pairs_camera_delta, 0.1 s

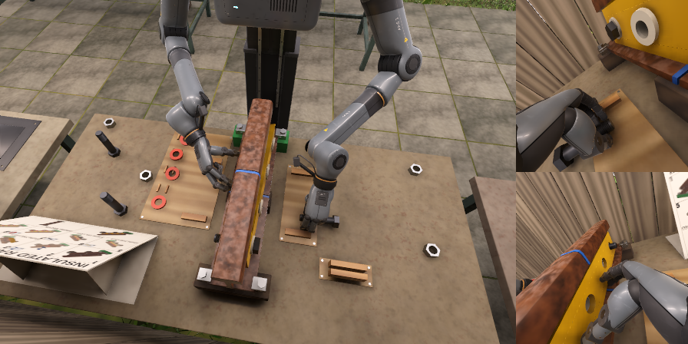R -74 -7 799, 86 35 37, -18 89 -42, 95, tips 17 -10 123, 28 99 125, 6 104 125, -13 40 66. L 151 144 821, -8 51 85, 15 -84 52, 24, tips 18 -27 122, 26 -70 124, 6 -65 123, -13 -41 61. Base. Camera 795, 0 -51 -86

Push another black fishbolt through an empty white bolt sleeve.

R: position x=+9 y=-1 z=+1 rotation rx=+0.3 ry=-0.9 rz=-1.5 grip=-15 thumb thumb_x=+0 thumb_y=+0 thumb_z=+0 index index_x=-1 index_y=-9 index_z=+2 middle middle_x=+0 middle_y=+0 middle_z=+0 ring ring_x=+0 ring_y=+0 ring_z=+0 | L: position x=+3 y=+1 z=+4 rotation rx=+0.3 ry=+0.1 rz=+0.0 grip=+50 thumb thumb_x=+0 thumb_y=+31 thumb_z=-1 index index_x=+2 index_y=-16 index_z=+0 middle middle_x=+0 middle_y=-27 middle_z=+0 ring ring_x=+0 ring_y=+1 ring_z=+5 | base forward=+0 left=+0 turn_left=+0.0
